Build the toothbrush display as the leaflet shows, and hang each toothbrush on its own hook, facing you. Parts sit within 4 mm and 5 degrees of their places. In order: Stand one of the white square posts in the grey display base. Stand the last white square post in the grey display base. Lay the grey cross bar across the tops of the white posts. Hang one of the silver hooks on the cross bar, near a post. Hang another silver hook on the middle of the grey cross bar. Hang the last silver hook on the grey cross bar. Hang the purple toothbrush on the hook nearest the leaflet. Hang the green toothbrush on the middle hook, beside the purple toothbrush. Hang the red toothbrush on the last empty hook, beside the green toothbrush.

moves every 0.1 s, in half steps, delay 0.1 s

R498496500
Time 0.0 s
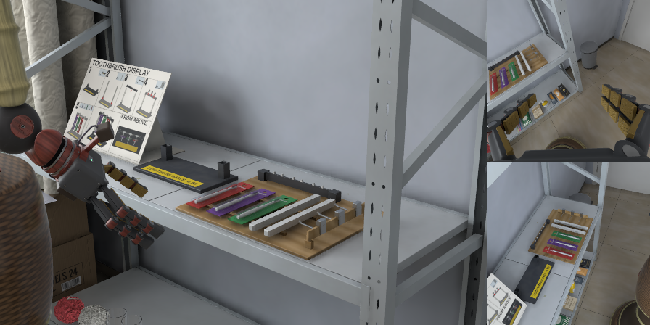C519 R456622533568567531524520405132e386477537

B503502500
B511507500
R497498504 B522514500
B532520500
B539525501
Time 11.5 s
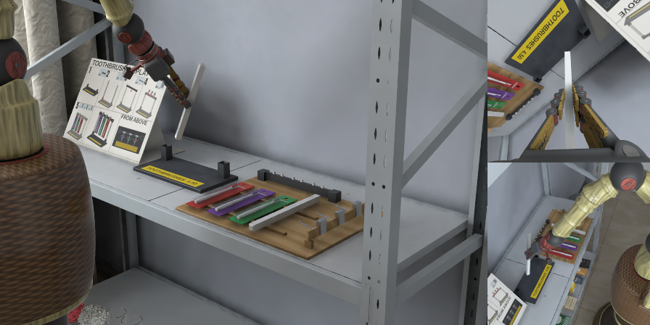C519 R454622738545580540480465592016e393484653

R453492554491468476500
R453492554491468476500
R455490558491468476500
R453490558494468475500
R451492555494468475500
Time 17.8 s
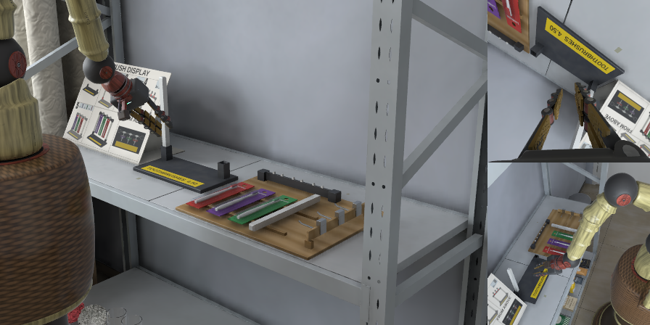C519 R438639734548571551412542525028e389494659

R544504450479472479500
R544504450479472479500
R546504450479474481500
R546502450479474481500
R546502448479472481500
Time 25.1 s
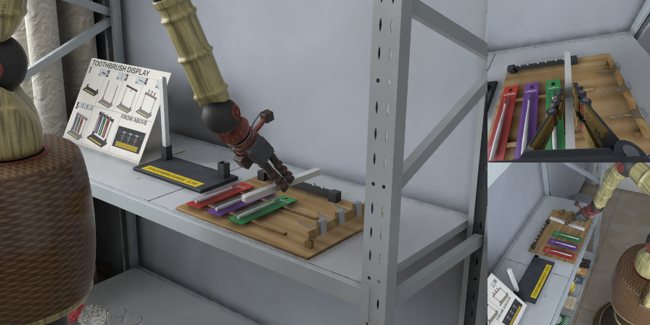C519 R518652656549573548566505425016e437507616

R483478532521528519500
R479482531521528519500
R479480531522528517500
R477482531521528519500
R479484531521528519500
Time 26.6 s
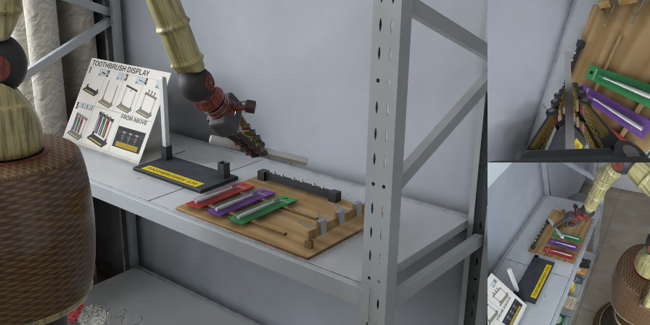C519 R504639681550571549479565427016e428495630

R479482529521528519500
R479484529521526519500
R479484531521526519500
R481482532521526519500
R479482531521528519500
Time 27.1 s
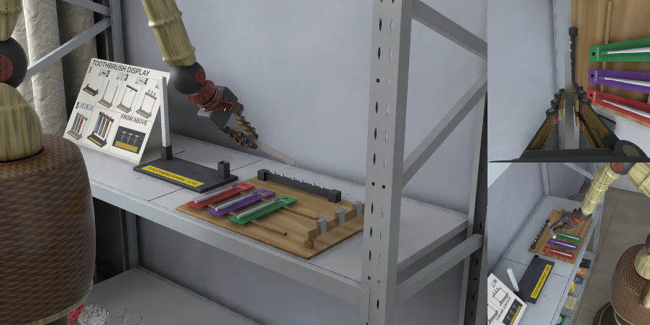C519 R499636689550570550451571449016e424492634

R479482529523528520500
R479482529523528520500
R481482530523526520500
R481482530521526519500
R479484529521526519500
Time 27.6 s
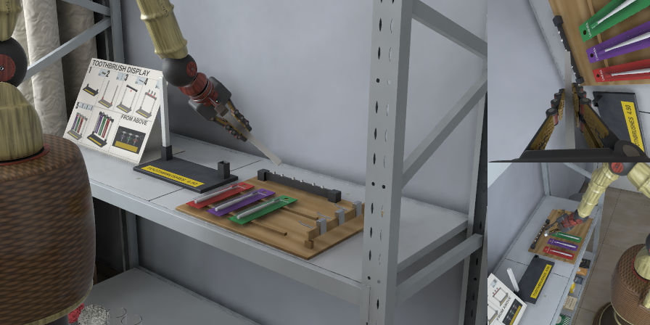C519 R494632697551569551430568478016e420489638

R479482529523526520500
R479482529523526520500
R481482530523526520500
R481484530523526522500
R479484529523526522500
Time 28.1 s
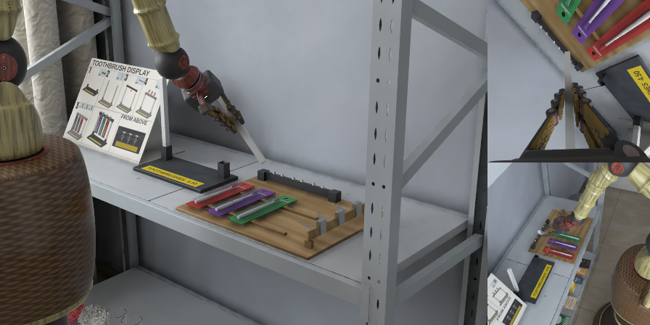C519 R490629704551569552418557506016e416487641

R480482527523526520500
R479482529523526520500
R481482530523526522500
R481482530521526521500
R482482528523526520500
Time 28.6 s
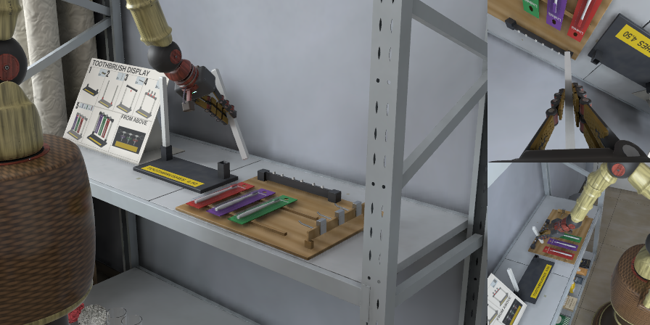C519 R484625713551568553414535538016e412485644

R480482527523524520500
R482484528523524522500
R484490528521524521500
R484498524517522519500
R487510516512516514500
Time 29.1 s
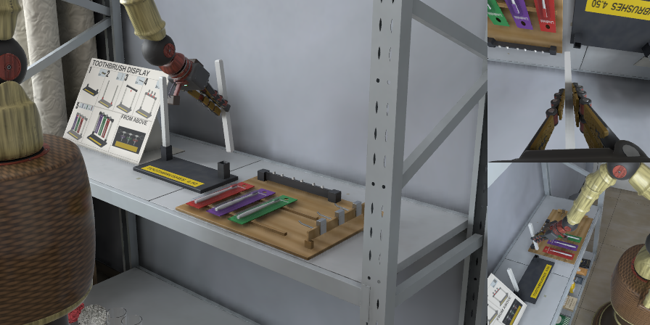C519 R480622721551567554422510562016e409484647

R493516507507508509500
R496516501503504505500
R498508498
hold
hold
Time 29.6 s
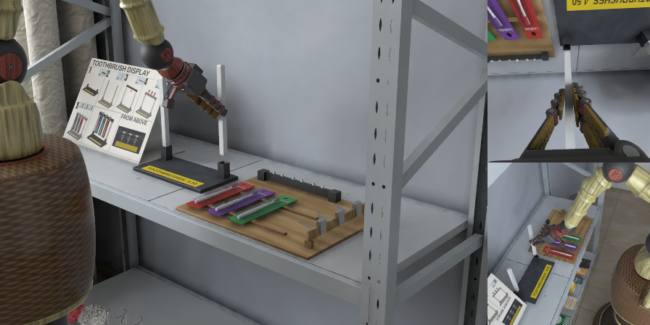C519 R478626724551568554427500569016e410486650

hold
hold
hold
R501496494
hold
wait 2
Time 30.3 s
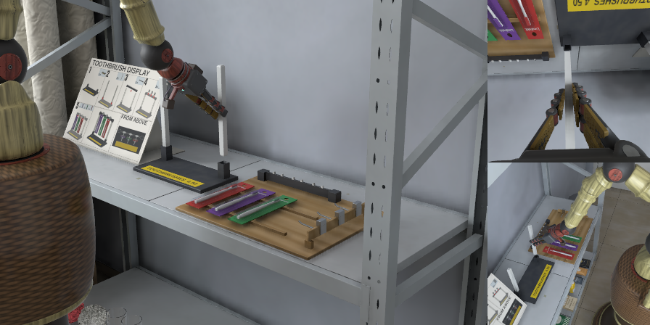C519 R478626723551568554427500568016e410486650

R500508498500500502500
R500520498
R501526496
R499524496
R497526495
R497532495
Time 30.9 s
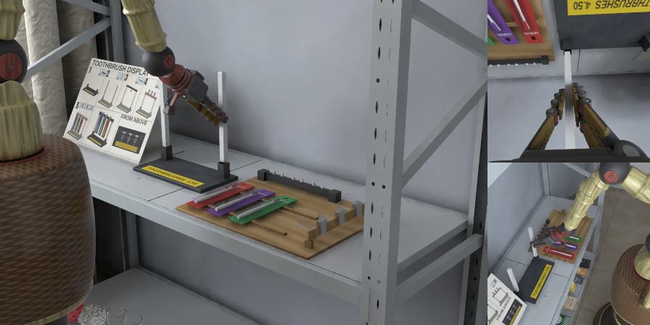C519 R479631723550568553427500568016e412490652

R498538498
R498544498
R498536498
R499524496
hold
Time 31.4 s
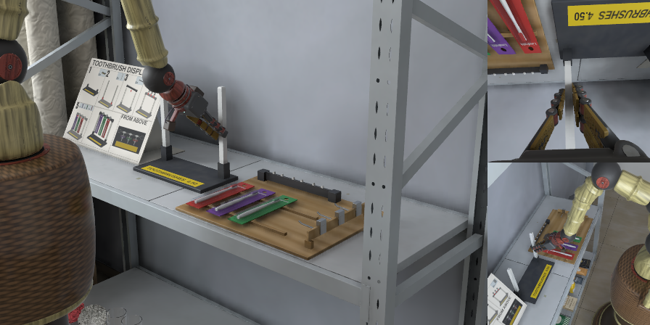C519 R478642723550568553427500568016e417497657

hold
hold
R498502498498500502512
R499500496
R499500496
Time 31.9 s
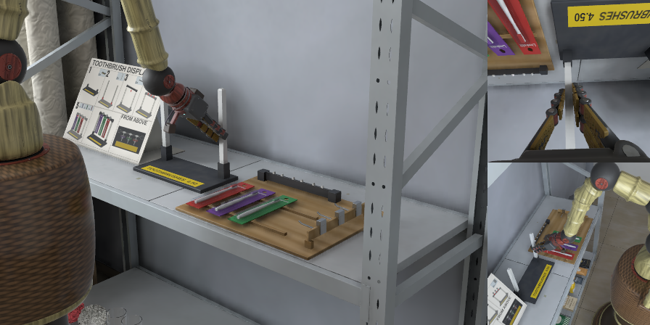C519 R478642723550568554427500568016e417498658

R499500496500500500500
hold
hold
hold
hold
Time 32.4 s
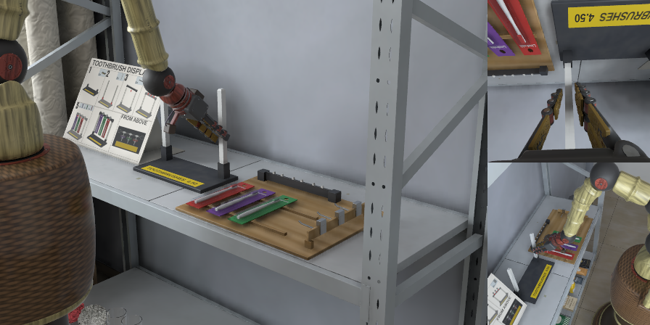C519 R478643723550568553427500568028e417498658

hold
hold
hold
hold
hold
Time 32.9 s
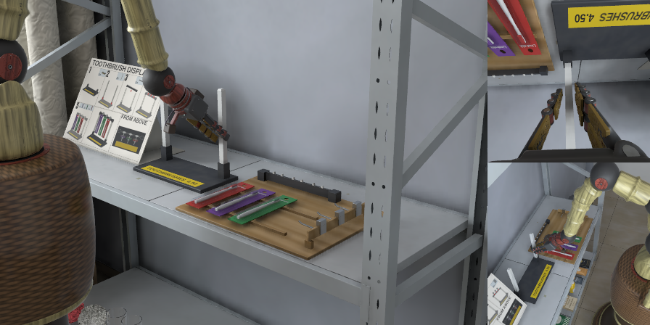C519 R478643723550568553427500568028e417498658

hold
hold
hold
R481488477
R462478456498500500500
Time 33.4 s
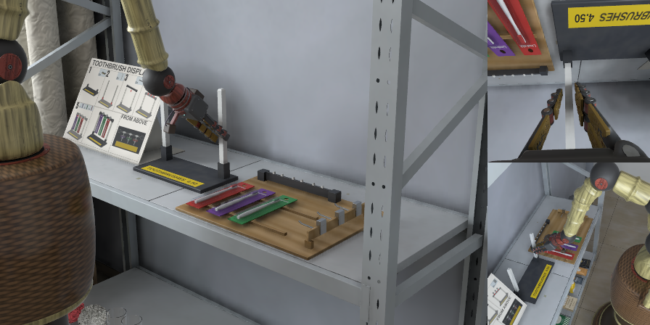C519 R478643723550568553427500568028e417498658

R451470434494498501500
R460472429488496502500
R504488446475492502500
R553506472467488503500
R581516488463484505500
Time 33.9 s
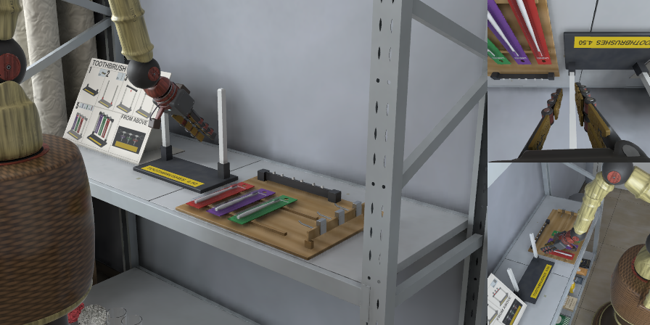C519 R469638710548572550426504567028e412489650

R582516490463482507500
R577512487465480507500
R575510485466478509500
R577510485468478509500
R579512488470476512500
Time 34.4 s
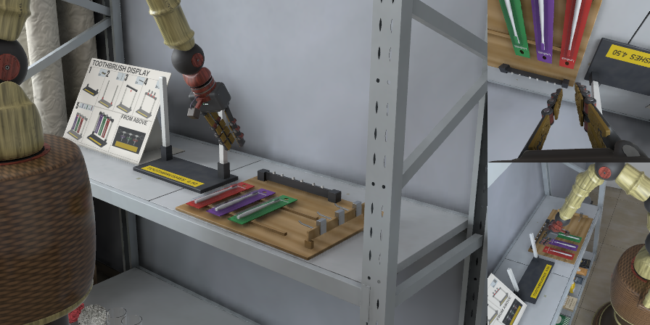C519 R490643707536588530414519548028e423492651

R581514484474476512500
R577512485474474512500
R565510487474472508500
R550506491475470504500
R533504493478468499500
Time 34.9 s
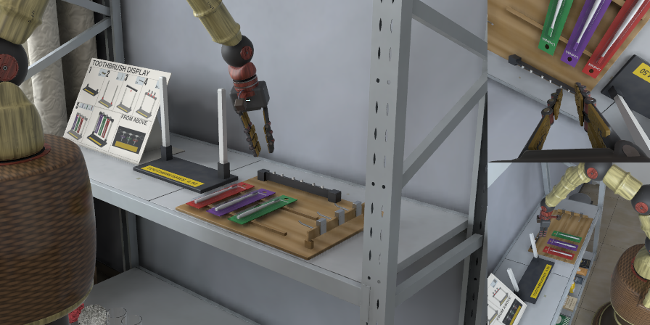C519 R510647705521597514404517522028e437501655

R527500494477468494500
R521502495477468494500
R523500495475468494500
R523502495475468494500
R523502495475470492500
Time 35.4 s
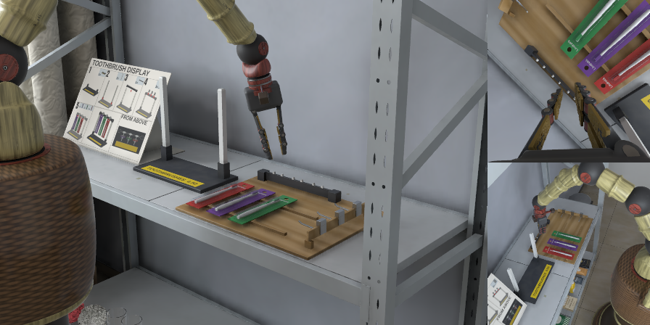C519 R517648704521598499403520490028e441508659

R523502495475470492500
R521500493473472494500
R523500493473472494500
R523502495471472494500
R523502495471472494500
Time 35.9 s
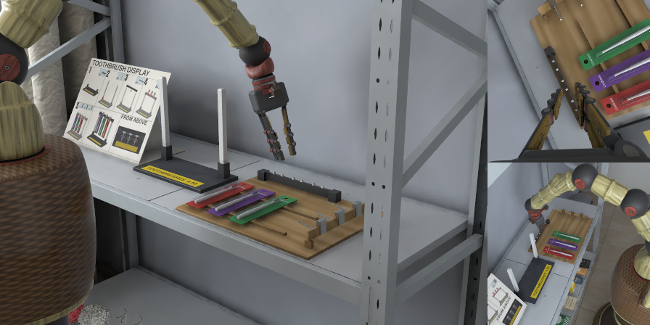C519 R524649703528594483410519460028e442514665

R523500493471474494500
R521500493469474493500
R523502493469476493500
R521510495471478494500
R519516495473480494500
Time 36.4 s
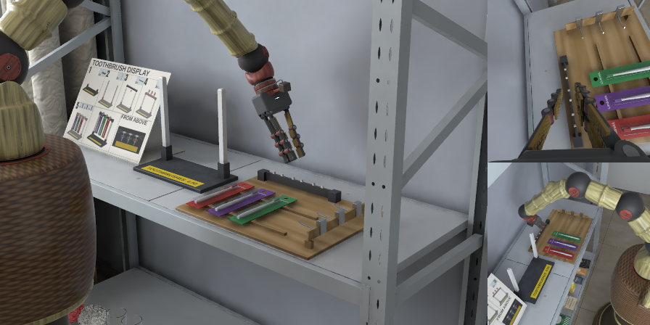C519 R530650702538586466424509436028e443522672

R513524496481486495500
R507526495488492498500
R503520496
R499510496
R498502498
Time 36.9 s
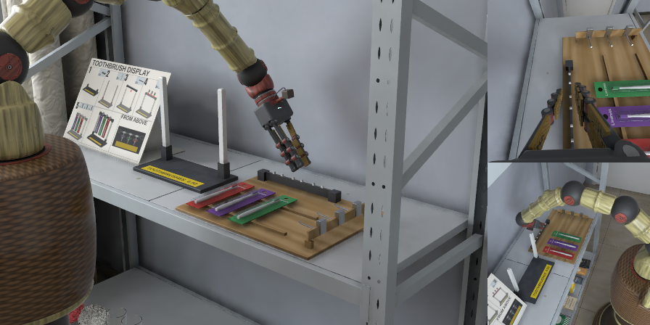C519 R533656702544579458431500427028e444531677

hold
hold
R504516488498500500500
R509534481
R507546479
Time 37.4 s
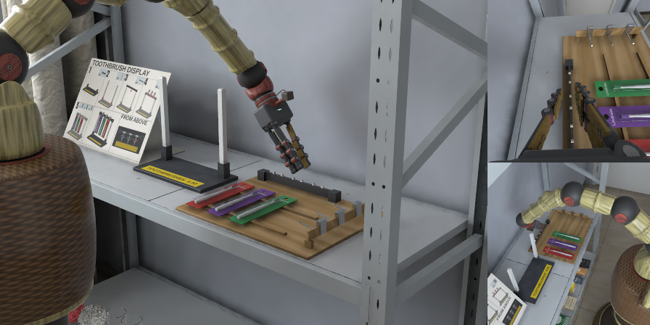C519 R533658701545579458431500427028e445533677

R508540487500500500500
R501532490
R501522494
R501512496
hold
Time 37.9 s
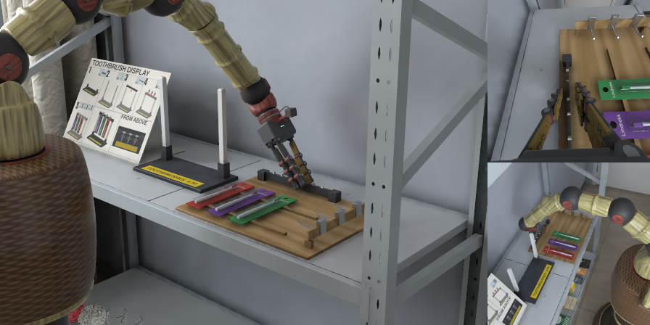C519 R535668698544578457431499428028e448540677

R498500498
hold
R498498498500500500472
hold
hold
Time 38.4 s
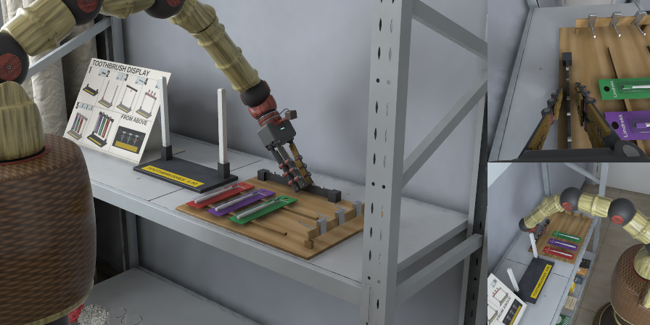C519 R535669698544578457431499428028e448541677

hold
hold
hold
hold
hold
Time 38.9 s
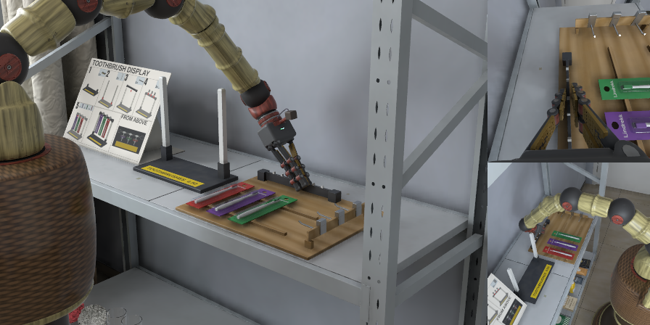C519 R535669698544578457431499428009e448542677

hold
hold
hold
hold
R500468498
R498438498
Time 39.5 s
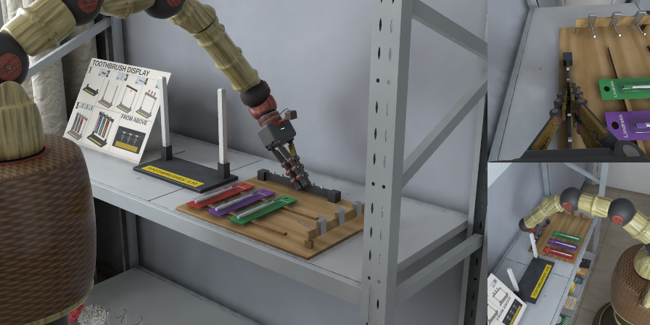C519 R535669698544578457431499428006e448542677

R496404501
R489392504
R481386515
R470390524
R458396534
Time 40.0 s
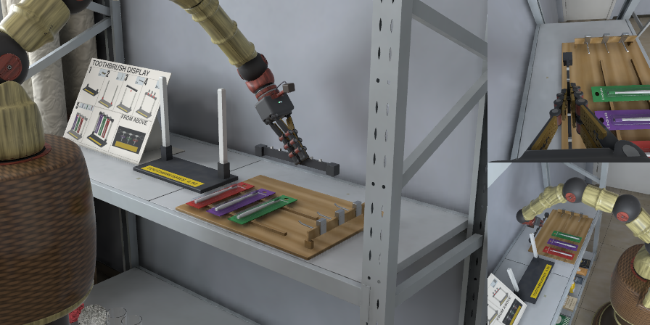C519 R533648700545578457431500427006e443525675

R449404543
R440412550
R435420555
R433424557
R433428559
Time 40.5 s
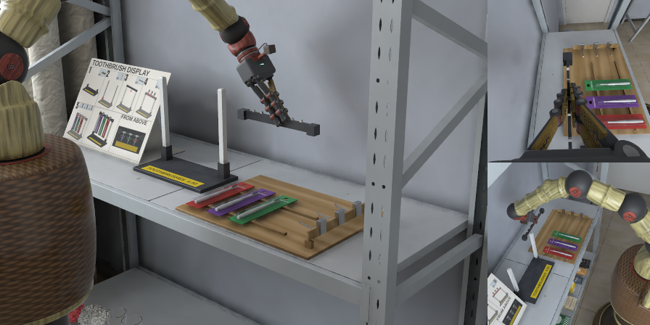C519 R520626711545578457431499427006e431511676

R430430560
R428434564502500500500
R423438565
R421444565
R421448567
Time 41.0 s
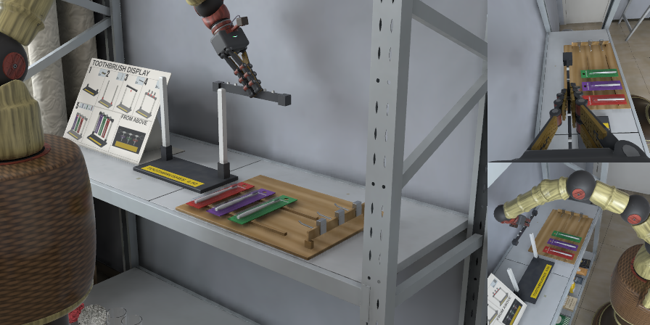C519 R502609727545578457431500427006e419503680

R421454569
R419460569
R419464569
R422470563
R427474554502500500500
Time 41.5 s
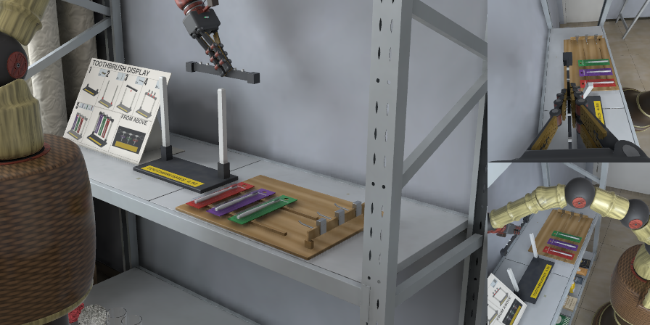C519 R482599746545578457431500427006e408503687

R445484532
R462498508
R481504493
R491502493
hold
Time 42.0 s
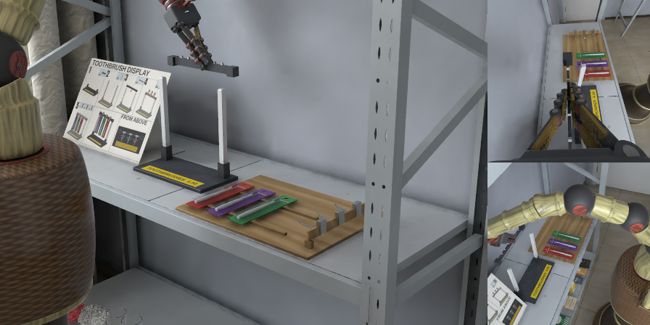C519 R469597753545579458431500427006e402503690

hold
hold
R499496496
hold
hold
hold
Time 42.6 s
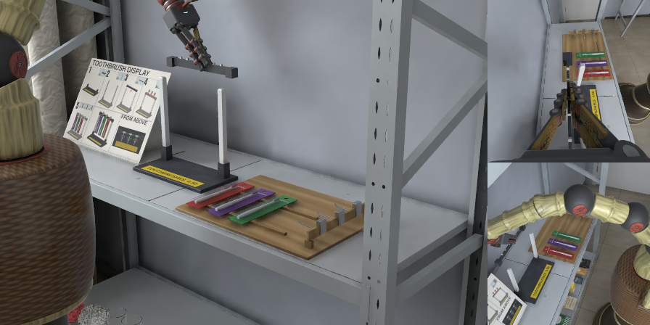C519 R469597753545579458431500427006e402503690

R499496496
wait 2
R499494496
hold
R492496487
R478500470
R468502457498500500500
R463504452
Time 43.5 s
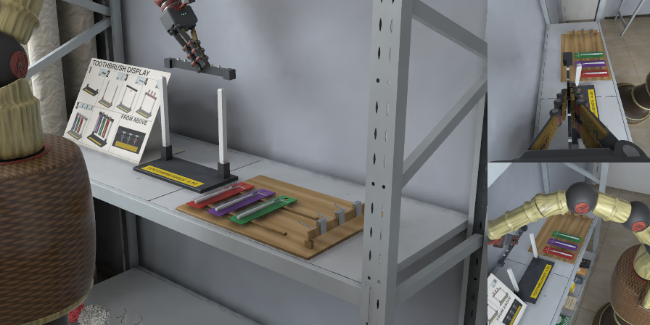C519 R466598749545579458432500427006e401501689

R473510464
R487514482
R497518493
R500520498
R498520498
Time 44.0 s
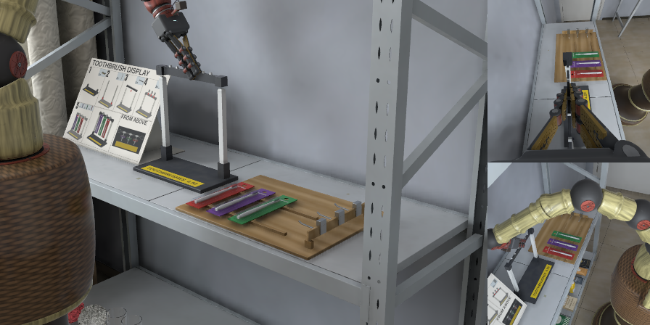C519 R462602744545578457431499427006e399498686

R499520496
R499520496
R499522496
R499516496
hold
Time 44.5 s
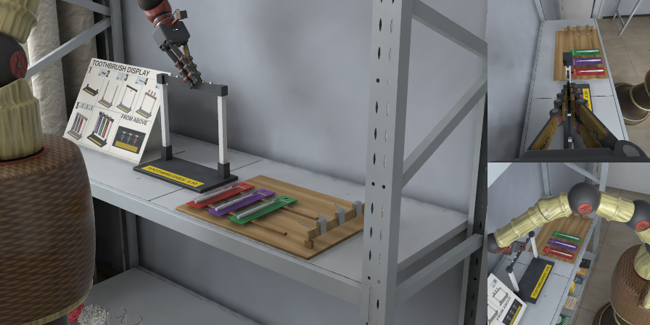C519 R462609744545578457431499427006e399500688

hold
hold
R500496498500500500521
R500494498
hold
hold
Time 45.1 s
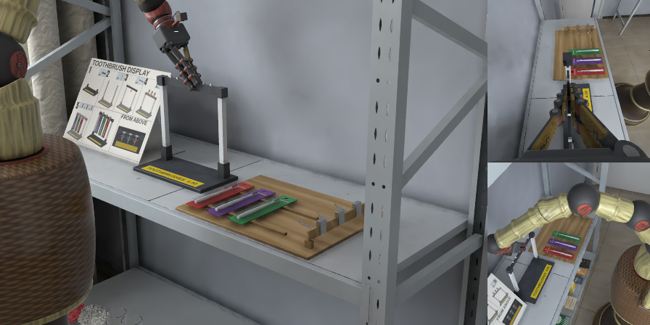C519 R462609744545578457431499427006e399501688

hold
hold
hold
hold
hold
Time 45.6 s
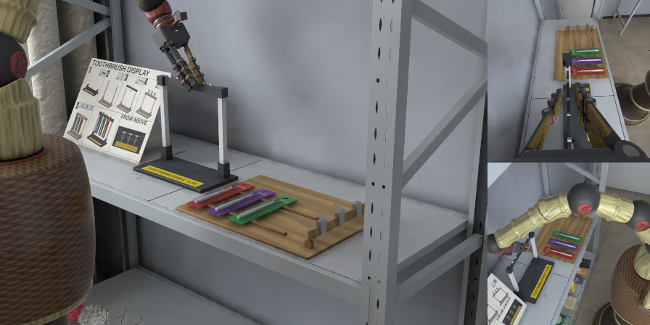C519 R462609744545578457431499427027e399501688

hold
R499468496
R501440492500498500500
R510420477504490501500
R521426455504480503500
R536448435501472504500
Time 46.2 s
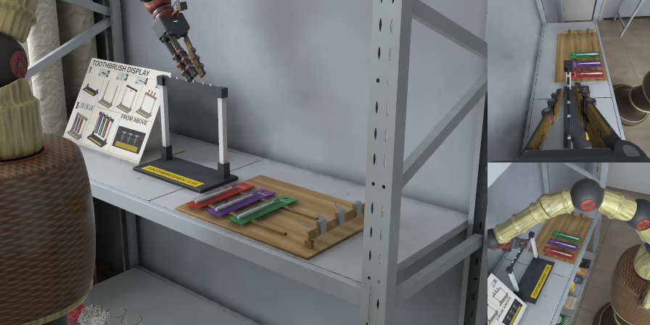C519 R462602743546578457432499427027e398495683

R542478421497466508500
R547498416495462507500
R547498414497460508500
R548496410497462508500
R549496406497462508500
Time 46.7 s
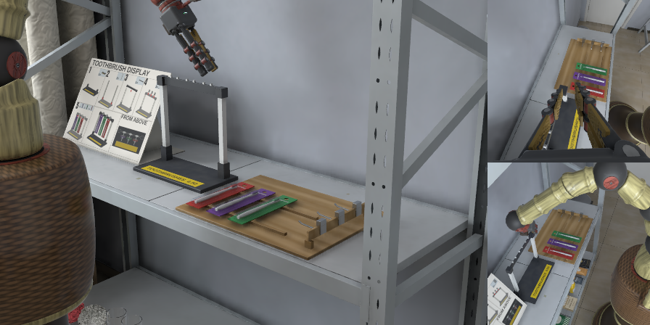C519 R474595724552581473459496409027e398480663

R551498405499462506500
R551502401499462504500
R554506399499462504500
R554512399499464504500
R554518399500466502500
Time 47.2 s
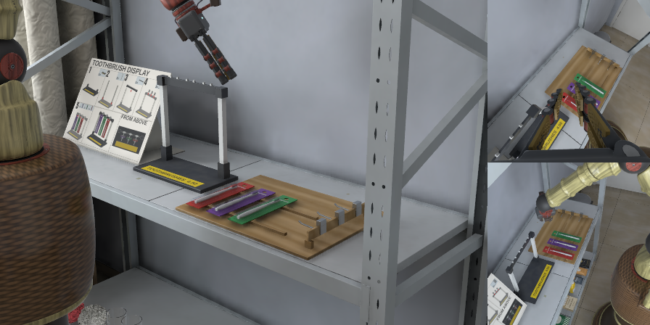C519 R487596699553584490492493401027e398471643

R553524401498468502500
R553530403498468502500
R553534403500470500500
R551540403502472500500
R549542404502474500500
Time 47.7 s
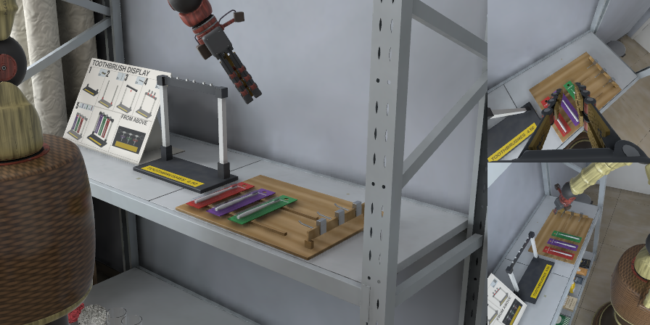C519 R501603675552585506522494403027e404469630

R549546406502476500500
R548552408502476498500
R548556410504476499500
R548556412507478497500
R545558414507478495500
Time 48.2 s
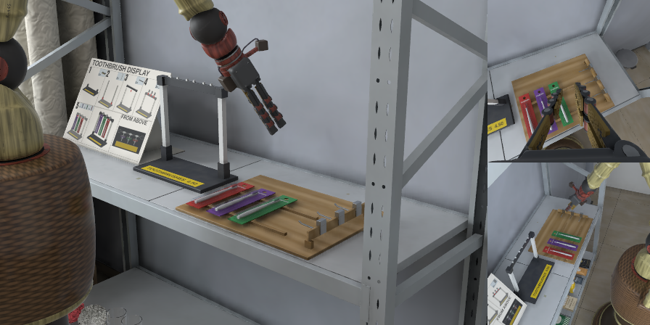C519 R512615654549585519542496409027e421472621

R545558414507478493500
R543560415509480491500
R545560416510480489500
R543562417510480485500
R542560419511480483500
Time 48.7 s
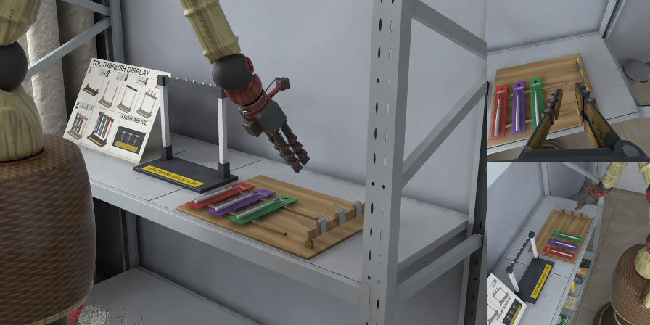C519 R525633631547580537561501420027e441486606

R537560427511482483500
R531558440508484485500
R520550465505490491500
R506538485
R500520498
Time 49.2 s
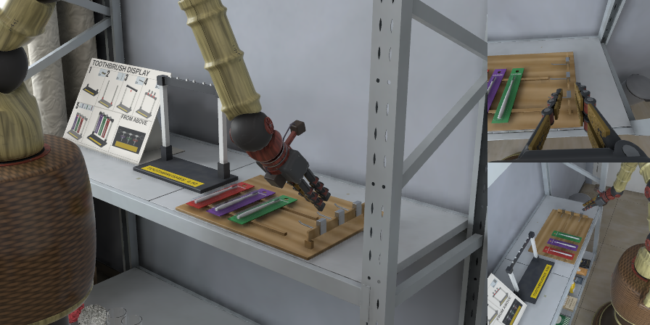C519 R535649614549571551572500431027e455506588

R498508502
R498500502
hold
R498496500500500500500
hold
